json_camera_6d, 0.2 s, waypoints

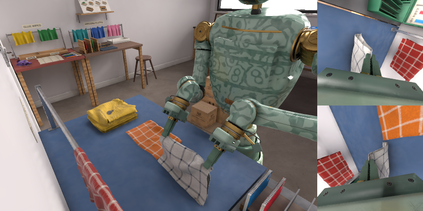R 28 115 756, -44 90 -2, 61 31 72, 3. L 160 193 611, -54 84 10, -61 -31 -72, 3. Base. Camera 1376, -4 -87 -50
{"right": {"position": [0.028, 0.115, 0.756], "rotation": [-0.657, -0.304, 0.689, 0.614, 0.314, 0.724], "gripper": 0.003}, "left": {"position": [0.160, 0.193, 0.611], "rotation": [0.575, 0.450, -0.683, -0.614, -0.314, -0.724], "gripper": 0.003}, "base": [0.000, 0.000, 0.000]}

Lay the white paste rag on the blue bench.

{"right": {"position": [0.048, 0.122, 0.778], "rotation": [-0.657, -0.304, 0.690, 0.622, 0.298, 0.724], "gripper": 0.000}, "left": {"position": [0.180, 0.200, 0.633], "rotation": [0.576, 0.444, -0.686, -0.626, -0.300, -0.720], "gripper": 0.000}, "base": [0.000, 0.000, 0.000]}
